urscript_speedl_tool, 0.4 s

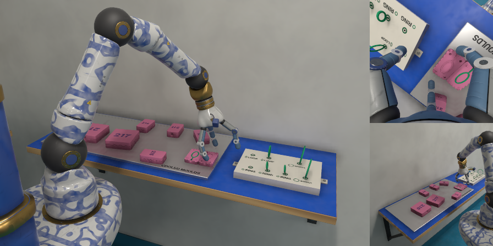R 117 528 1006, 31 94 -12, -88 34 32, 109, tips 0 -63 146, 54 31 147, -54 31 147. Base. Camera 584, 0 40 92, 100 0 0

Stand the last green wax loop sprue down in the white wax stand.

speedl(in_tool([-0.003, 0.003, -0.009, -0.02, -0.01, 0.24]), a=5)
rq_move(79)
set_thumb([0.000, 0.026, 0.000])
set_index([-0.016, -0.008, 0.000])
set_middle([0.016, -0.008, 0.000])
set_base([0.000, 0.000, 0.000])
